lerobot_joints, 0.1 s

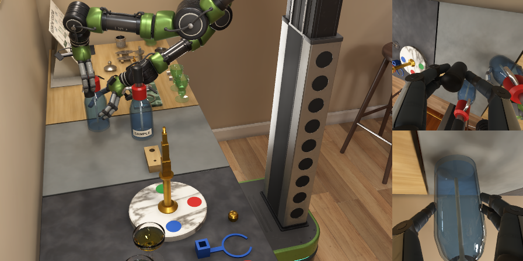R joints -16 10 57 -75 -35 -24, 668 -102 76, 74 32 -59, -40 92 0, 76, tips 0 -46 145, 12 47 146, -12 46 146. L joints -17 43 53 20 -86 115, 685 36 250, -4 31 -95, 13 -94 -31, 25, tips 0 21 144, 12 -21 146, -12 -21 146. Torso joints 784. Base. Camera 653 1363 951, -20 -80 -57, -97 24 0
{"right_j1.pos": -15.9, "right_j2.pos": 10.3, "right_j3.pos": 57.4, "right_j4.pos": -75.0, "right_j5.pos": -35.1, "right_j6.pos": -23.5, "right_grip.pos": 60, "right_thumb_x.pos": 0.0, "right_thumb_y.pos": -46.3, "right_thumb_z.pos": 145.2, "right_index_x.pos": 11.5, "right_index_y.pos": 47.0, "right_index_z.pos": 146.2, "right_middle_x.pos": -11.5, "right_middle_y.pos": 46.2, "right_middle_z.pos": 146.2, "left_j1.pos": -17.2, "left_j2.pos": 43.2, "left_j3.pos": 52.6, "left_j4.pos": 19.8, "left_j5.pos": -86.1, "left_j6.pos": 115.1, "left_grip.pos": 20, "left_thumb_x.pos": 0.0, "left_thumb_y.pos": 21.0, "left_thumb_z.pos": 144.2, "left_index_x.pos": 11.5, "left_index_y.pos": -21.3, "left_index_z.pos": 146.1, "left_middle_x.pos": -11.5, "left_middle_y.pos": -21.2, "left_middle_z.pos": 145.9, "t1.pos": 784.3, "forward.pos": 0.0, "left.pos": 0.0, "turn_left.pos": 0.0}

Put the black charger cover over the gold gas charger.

{"right_j1.pos": -15.9, "right_j2.pos": 10.0, "right_j3.pos": 57.9, "right_j4.pos": -74.8, "right_j5.pos": -35.1, "right_j6.pos": -23.8, "right_grip.pos": 48, "right_thumb_x.pos": 0.0, "right_thumb_y.pos": -16.6, "right_thumb_z.pos": 140.9, "right_index_x.pos": 11.5, "right_index_y.pos": 21.8, "right_index_z.pos": 142.7, "right_middle_x.pos": -11.5, "right_middle_y.pos": 22.0, "right_middle_z.pos": 142.8, "left_j1.pos": -22.7, "left_j2.pos": 49.0, "left_j3.pos": 49.8, "left_j4.pos": 13.9, "left_j5.pos": -80.6, "left_j6.pos": 141.2, "left_grip.pos": 8, "left_thumb_x.pos": 0.0, "left_thumb_y.pos": 3.7, "left_thumb_z.pos": 138.4, "left_index_x.pos": 11.5, "left_index_y.pos": -7.4, "left_index_z.pos": 141.9, "left_middle_x.pos": -11.5, "left_middle_y.pos": -7.3, "left_middle_z.pos": 141.7, "t1.pos": 784.5, "forward.pos": 0.2, "left.pos": -0.2, "turn_left.pos": 0.0}
